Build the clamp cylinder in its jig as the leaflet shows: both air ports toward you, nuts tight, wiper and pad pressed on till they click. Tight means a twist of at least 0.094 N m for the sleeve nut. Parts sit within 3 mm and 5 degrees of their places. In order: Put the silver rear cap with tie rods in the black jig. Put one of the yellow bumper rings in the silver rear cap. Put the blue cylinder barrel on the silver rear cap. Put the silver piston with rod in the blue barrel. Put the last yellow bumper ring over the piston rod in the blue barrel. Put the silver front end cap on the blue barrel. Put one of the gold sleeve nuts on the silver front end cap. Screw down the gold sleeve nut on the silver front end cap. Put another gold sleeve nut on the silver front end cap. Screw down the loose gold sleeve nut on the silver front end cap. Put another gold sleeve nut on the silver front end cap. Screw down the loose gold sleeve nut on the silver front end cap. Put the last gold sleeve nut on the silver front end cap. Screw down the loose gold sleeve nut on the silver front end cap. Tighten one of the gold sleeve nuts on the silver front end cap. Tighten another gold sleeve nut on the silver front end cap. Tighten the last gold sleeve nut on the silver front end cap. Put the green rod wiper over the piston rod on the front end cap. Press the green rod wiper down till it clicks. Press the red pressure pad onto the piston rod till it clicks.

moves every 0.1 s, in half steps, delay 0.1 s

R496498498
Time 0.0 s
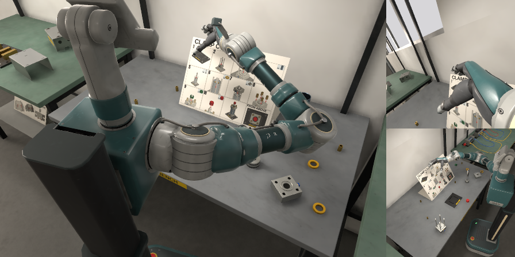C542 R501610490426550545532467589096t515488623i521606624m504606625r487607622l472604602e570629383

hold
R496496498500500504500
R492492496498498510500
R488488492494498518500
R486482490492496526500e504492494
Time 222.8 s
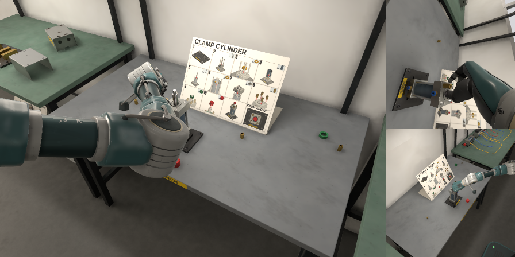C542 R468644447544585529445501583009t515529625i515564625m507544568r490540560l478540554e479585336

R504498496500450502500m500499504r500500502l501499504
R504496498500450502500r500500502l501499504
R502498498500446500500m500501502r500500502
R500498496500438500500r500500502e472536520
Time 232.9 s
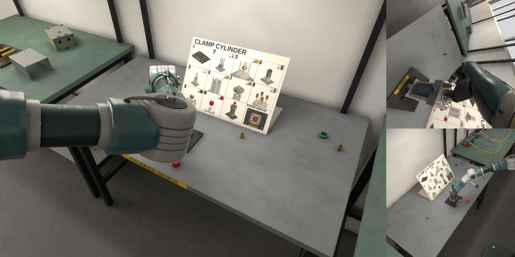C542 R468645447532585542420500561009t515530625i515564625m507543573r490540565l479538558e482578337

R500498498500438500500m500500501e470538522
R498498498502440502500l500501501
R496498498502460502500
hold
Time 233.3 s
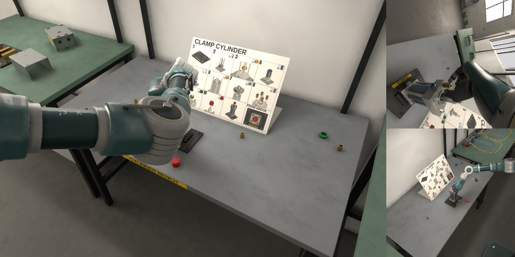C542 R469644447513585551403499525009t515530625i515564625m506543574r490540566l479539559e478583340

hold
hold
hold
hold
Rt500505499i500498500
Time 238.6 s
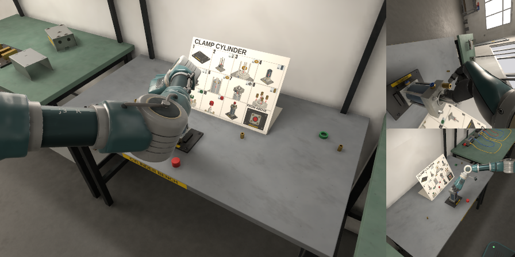C542 R468644447511585551403500522009t515529625i515564625m506543574r490541566l479539559e477583342

Rt500504499i500499500
R496500500500502500500t500506499i500496500
R496500500500504500500t500506500
Rt500501500i501495500m500500501
R496498498500506500500t500498500i500495500
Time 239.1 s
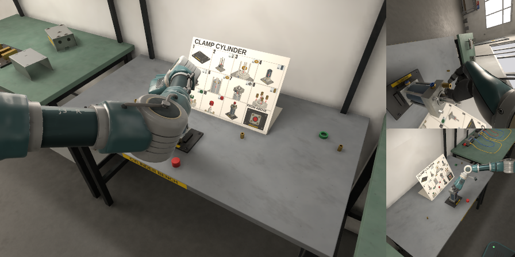C542 R469644447512585551403499524004t515533624i515561625m506543574r490541566l479539559e477583341

R496498498500512500500i500497500
R496500500500532498500t501507499i501497499m500500499
R496500500500554498500t501511497i501493497m500500497r500500497l500500498
R494500500500562498500t501513497i502490496e516492476
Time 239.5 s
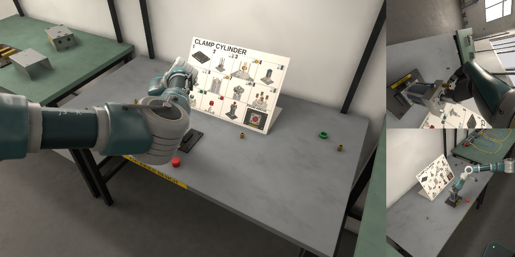C542 R468645447520585548408500538002t515534624i516558626m506543574r490541566l479539559e480582338

R490498502502560500500i502489496m500500497r500500497l501500497e504504484
R490498502502556500500i502488496m500500497r500500497e492522490
R490498502500558502500m500500497l501501498
R490498504500564500500m500500497r499500497l500500498
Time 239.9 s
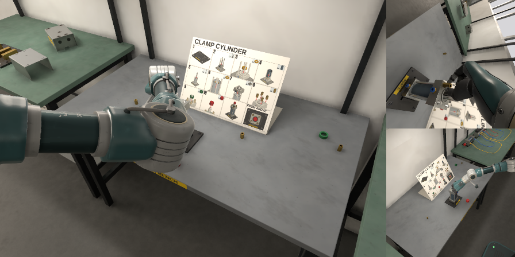C542 R468645447538585537430500572001t514535624i516558625m506543570r491540562l479539556e479585335

R492498506500570500500
R492498506502580500500t503511496m500500497r500500497l500500498
R494498508500590500500
R496498508500594498500m500500497r500501498l500501498
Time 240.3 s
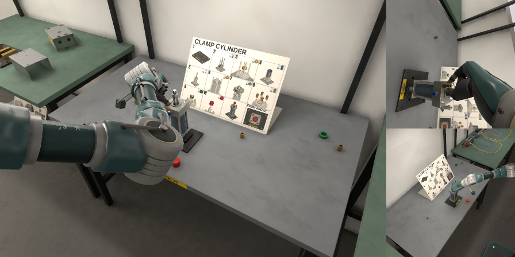C542 R468645447549586514474499596001t514535624i516558625m507544566r490540559l479540554e469596339

R496496508500590498500
R496496504500570498500e443508563
R496496502498538498500i501491497m500501498r500501499l500501499
hold
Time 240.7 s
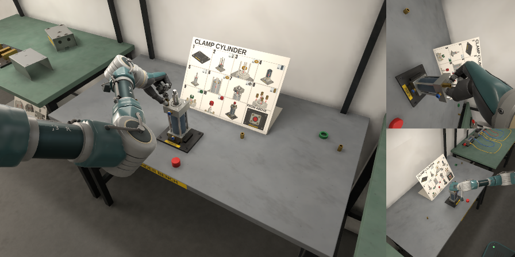C542 R469645448550586489524499597001t515534624i516557625m507544564r490541557l478541552e458600348

hold
R496498498500500500500r499501499
R496498500500498500500t501509498i501493498r500501499
R496498498500486500500t500503499i500497499
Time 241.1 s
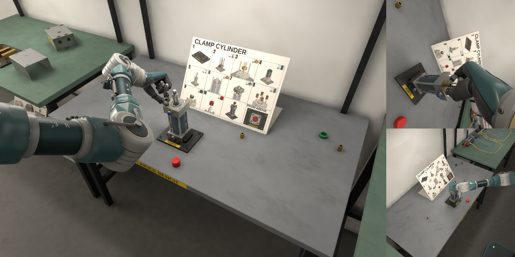C542 R469645447549586485529500596002t515535624i516558625m507545563r490542556l478542551e457599350

R496498498500472500500t500499500i500501500r500499501
R496500496500450500500t500499500
R498500494500434500500t500499500i500502500
R500500490500418500500t500499500i499503500
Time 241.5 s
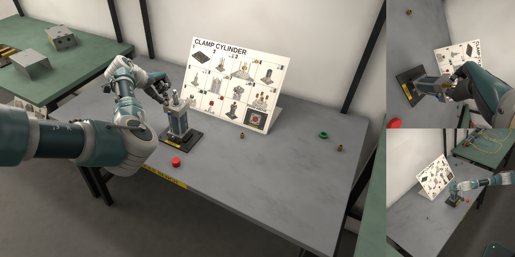C542 R468645448551586495511499599005t515532625i516559625m507545563r490542557l478542551e462599346

R500500490500412500500t500498499i499503500
R500500492500418500500t500498499
R498500494500428500500i500502500m500500501r500500501l500500501
R498500494500434502500m500499505r500498503l501498503
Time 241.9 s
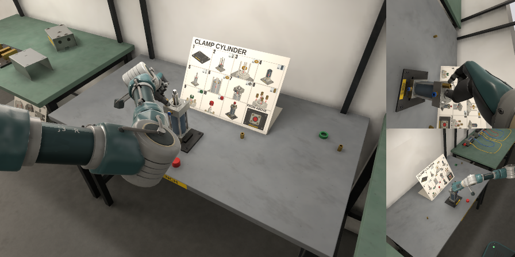C542 R468645447546585526450500587008t515530624i515562625m507545563r490541557l478542551e476589335

R502498494500440502500t500500501m500497506r500499506l501497503
R504498494500446502500m500499507l501498503
R502498496500450500500m500500504r500500503l501498503
R498498498500466500500r500500502l500501504
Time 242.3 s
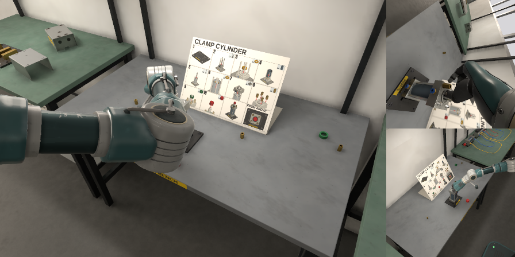C542 R468645447532585542420500560009t515529625i515563625m507542570r490540563l479539555e481582336

Rm500500502r500500502l500501503
Rr500500502l500501502
Rm499500502r500500502l500500501
Rm499501502
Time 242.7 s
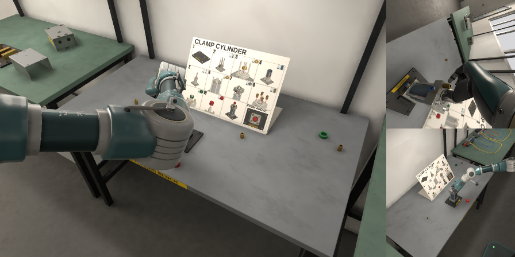C542 R468645447527585545414500551009t515529625i515563625m506543573r490540566l479539559e480582336

Rt500506500i500495500
hold
Rt500506500i500495500
Rt500501499i501495500
Rt500504499i500499500
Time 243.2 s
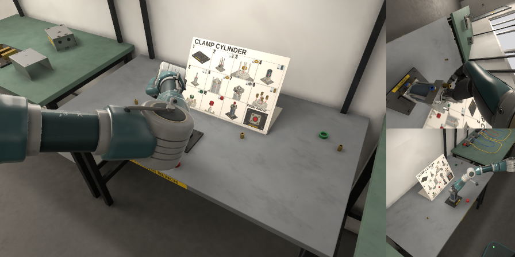C542 R468645447527585545414500552003t515533625i516559626m506543574r490540566l478539559e480582336

Rt501516495i502487495m500500499r500500499l500500499
Rt503529488i504476488m500500497r500500497l501500497
Rt505537482i507468482
Rm500500497r500500497l501501497
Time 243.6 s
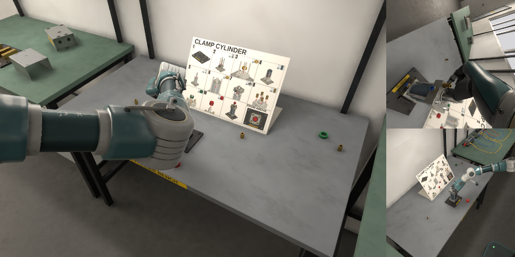C542 R468645447527585545414500552000t515535624i517556625m506544571r490540564l479539557e480582336

Rm500500497r500500497
Ri506470483m500500497r500500497l500500498
Rm500500497r500500497l500500498
hold
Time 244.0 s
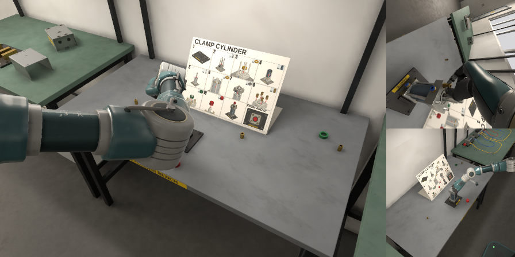C542 R468645447527585545414500552000t514535624i516556625m506544567r490540560l479540554e480582336

Rm500500497r500501497l500501498
R496498500500510500500
R494498500500530500500m500500497l500501498e502500496
R492498502500548500500r500501499e498508494
R492498502500556500500e488524496
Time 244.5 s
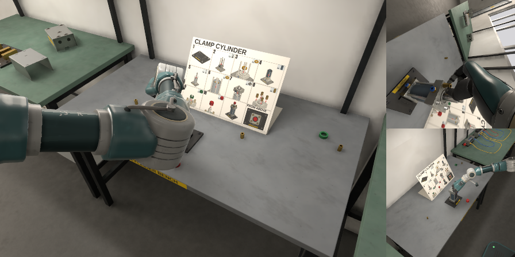C542 R468645447532585541422500562000t514535624i516556625m506544564r490541557l478541552e480582336

R492496504500558500500t507535482m500501499r499501499l500501499
R494496502500544500500
hold
Rr500502499
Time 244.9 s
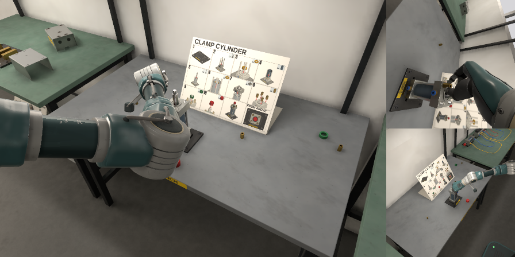C542 R468645447543586529445499583000t514535624i516556625m506545563r490542556l478542551e477588335

hold
hold
R494496502500520498500
R496496504500540498500
